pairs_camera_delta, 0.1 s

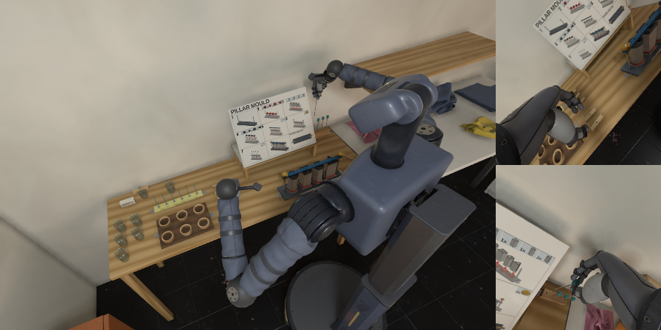R 361 -362 1395, 8 68 73, -25 -69 68, 6, tips 15 35 124, 24 55 125, 6 57 125, -10 42 59, -22 41 53. L -46 137 1092, 8 69 72, 7 72 -69, 31, tips 16 -24 124, 24 -70 125, 7 -70 125, -10 -40 66, -22 -39 59. Base. Camera 1097, -8 -69 -72

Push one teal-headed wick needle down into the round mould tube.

R: position x=-7 y=-6 z=-61 rotation rx=-0.6 ry=-1.5 rz=-2.0 grip=-6 thumb thumb_x=+0 thumb_y=+6 thumb_z=-2 index index_x=-1 index_y=-2 index_z=-1 middle middle_x=+0 middle_y=-3 middle_z=-1 ring ring_x=+0 ring_y=+0 ring_z=+0 little little_x=+0 little_y=+0 little_z=-1 | L: position x=+0 y=+0 z=-1 grip=-1 thumb thumb_x=+0 thumb_y=+0 thumb_z=+0 index index_x=+0 index_y=+0 index_z=+0 ring ring_x=+0 ring_y=+0 ring_z=-1 little little_x=+0 little_y=+0 little_z=+0 | base forward=+0 left=+0 turn_left=+0.0
